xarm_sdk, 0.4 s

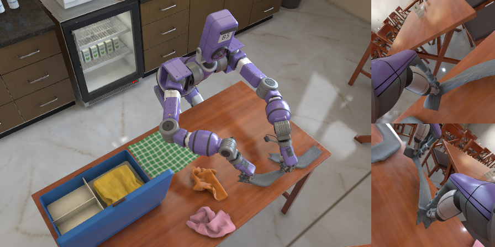R 671 -197 85, 2 2 -100, 87 50 3, 0, tips 14 38 125, 21 49 125, 4 49 126, -13 47 122. L 755 -18 86, 3 -1 -100, -98 21 -3, 0, tips 15 -38 126, 21 -51 126, 4 -50 126, -13 -47 122. Base. Camera 1143 -976 1486, -50 41 -77, 61 80 3
right.set_servo_cartesian([670.6, -196.8, 84.7, 178.4, -0.1, 120.0])
right.set_gripper_position(0)
right.move_thumb(14.5, 37.6, 125.2)
right.move_index(21.2, 48.6, 125.1)
right.move_middle(4.4, 49.1, 126.1)
right.move_ring(-12.5, 47.0, 121.8)
left.set_servo_cartesian([755.5, -18.1, 86.1, -178.2, 0.0, -101.9])
left.set_gripper_position(0)
left.move_thumb(14.6, -38.0, 125.9)
left.move_index(20.8, -50.9, 125.7)
left.move_middle(4.3, -49.7, 126.0)
left.move_ring(-12.8, -47.3, 121.7)
base.move(0.0, 0.0, 0.0)

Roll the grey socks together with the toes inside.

right.set_servo_cartesian([671.1, -192.8, 87.3, 178.4, -0.1, 120.0])
right.move_thumb(16.5, 53.5, 119.6)
right.move_index(20.2, 41.3, 122.3)
right.move_middle(4.7, 43.5, 123.3)
right.move_ring(-12.5, 46.9, 121.8)
left.set_servo_cartesian([755.4, -13.3, 88.2, -178.3, 0.0, -101.9])
left.set_gripper_position(3)
left.move_thumb(16.3, -55.3, 120.5)
left.move_index(20.4, -43.8, 123.1)
left.move_middle(4.2, -44.5, 123.5)
left.move_ring(-12.8, -47.2, 121.7)
